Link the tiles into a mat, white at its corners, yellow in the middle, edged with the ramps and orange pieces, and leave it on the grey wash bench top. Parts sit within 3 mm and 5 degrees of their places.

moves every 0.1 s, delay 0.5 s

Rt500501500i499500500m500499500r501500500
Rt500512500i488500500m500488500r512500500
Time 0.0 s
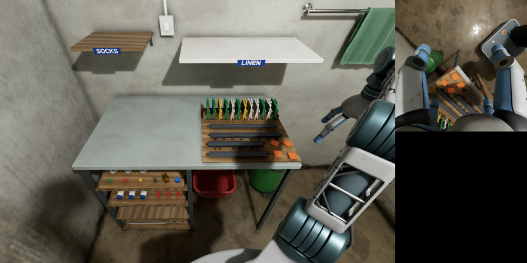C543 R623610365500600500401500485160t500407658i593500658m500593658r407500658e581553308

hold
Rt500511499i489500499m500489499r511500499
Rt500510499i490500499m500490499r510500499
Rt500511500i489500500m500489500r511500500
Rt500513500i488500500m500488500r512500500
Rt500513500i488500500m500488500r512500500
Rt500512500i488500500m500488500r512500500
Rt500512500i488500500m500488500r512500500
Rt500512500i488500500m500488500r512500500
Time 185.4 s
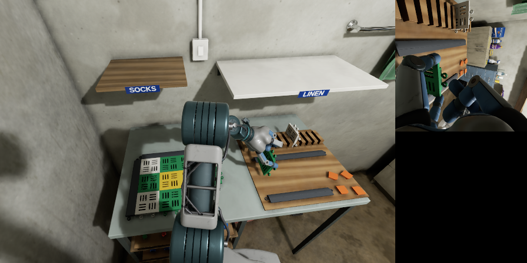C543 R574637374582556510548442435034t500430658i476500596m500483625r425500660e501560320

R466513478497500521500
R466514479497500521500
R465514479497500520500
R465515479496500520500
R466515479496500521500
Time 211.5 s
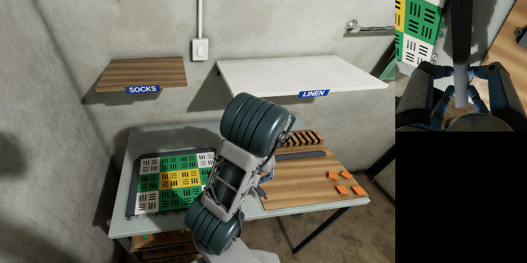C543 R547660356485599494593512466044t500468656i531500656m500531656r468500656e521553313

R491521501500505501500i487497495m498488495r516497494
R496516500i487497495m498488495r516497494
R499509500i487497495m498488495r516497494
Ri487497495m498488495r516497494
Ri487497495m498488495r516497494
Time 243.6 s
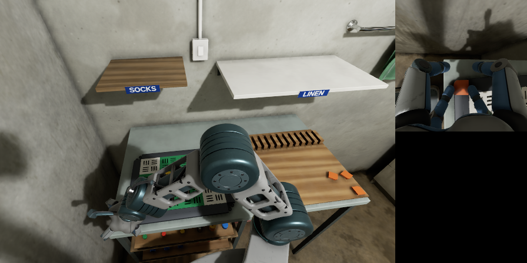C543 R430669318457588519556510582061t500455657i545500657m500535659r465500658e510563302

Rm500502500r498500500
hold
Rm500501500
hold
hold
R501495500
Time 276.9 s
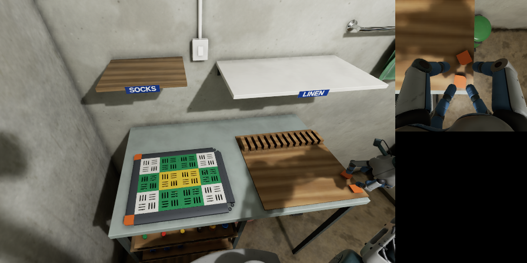C543 R661657356496595532579523443057t500455657i545500657m500531657r469500657e615572291

R502498500500503500500t500504500i496500500m500509500r491500500
R505497500499506500500
R508497500499508499500r493500500
R509498501499509499500
R508500500499509500500
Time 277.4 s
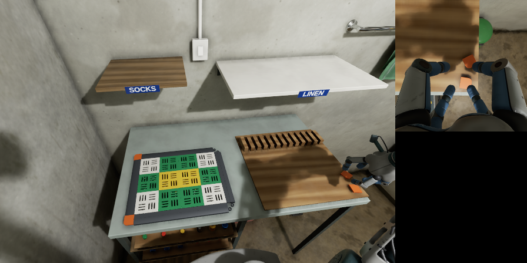C543 R659656357495595532579523443058t500455657i545500657m500532657r468500658e614570290

R506501500500507500500
hold
hold
hold
R500509500
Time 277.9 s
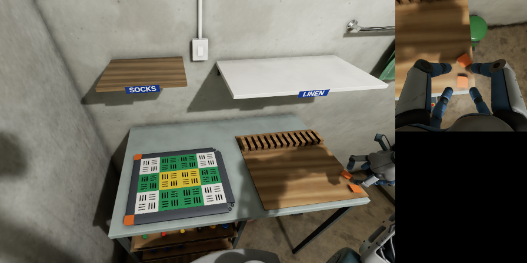C543 R662655357500595531570522432063t500459657i541500657m500541657r459500658e613570291

R500518500499500500500
R500525500
R500527500500499499500
R500524499
R500518499
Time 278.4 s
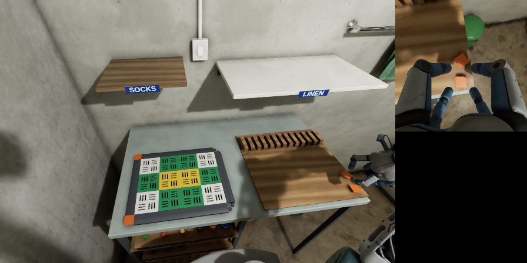C543 R663656357501595531568522430063t500459657i541500657m500541657r459500658e613570292

R500509500
hold
hold
Rm500497501r504500500
hold
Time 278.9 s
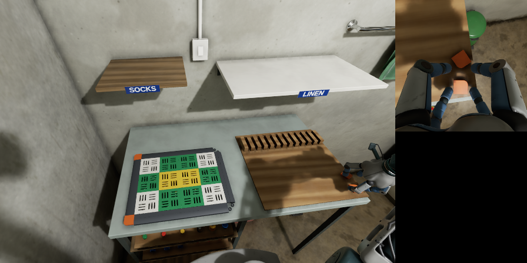C543 R663668357501595531569522431063t500459657i541500657m500541657r459500658e616574294

Rm500496500r505500500
Rm500495500r505500500
Rm500495500r505500500
Rm500495500r505500500
Rm500494499r506500499
Rm500493498r507500498
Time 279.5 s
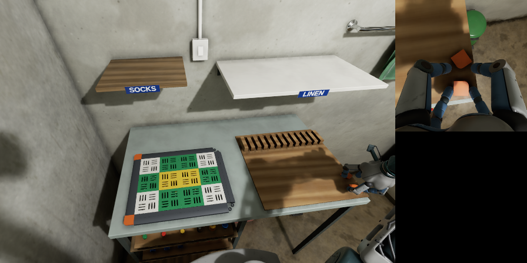C543 R663669357501595531569521431061t500459657i541500657m500539658r463500658e616574294

Rm500492498r508500498
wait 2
R499492500
R499483500
R498475501500500501500
R496473502e494493495
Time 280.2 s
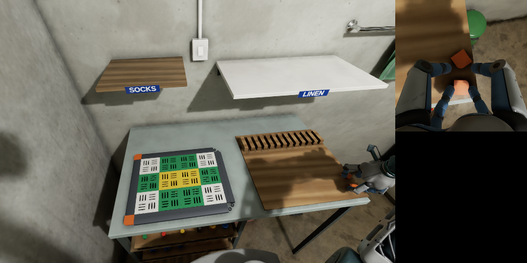C543 R663669357501595531569521431058t500459657i541500657m500536658r465500658e616574294

R488477505500500501500e491492495
R478483508501499501500
R465490513503499502500
R455497518504498503500
R448499519504498504500
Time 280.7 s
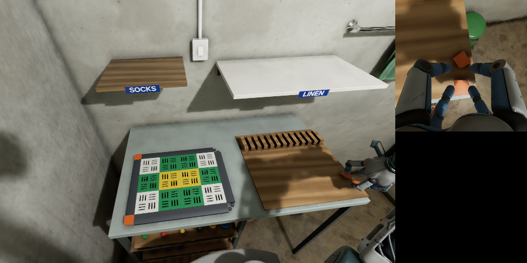C543 R662660357501595531569522431059t500459657i541500657m500536658r465500658e614571292

R445500520504498504500
R444500520504498503500
R444500521504497503500
R445500520504497504500e481493502
R445500520504498504500e482496503
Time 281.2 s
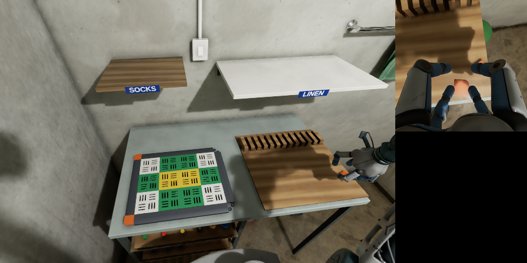C543 R644656364496593536569528434058t500459657i541500657m500536658r466500658e605564292

R445500520504498504500e482496504
R444500521504498504500
R444500521504498503500
R445500521505498503500
R445499521505497504500
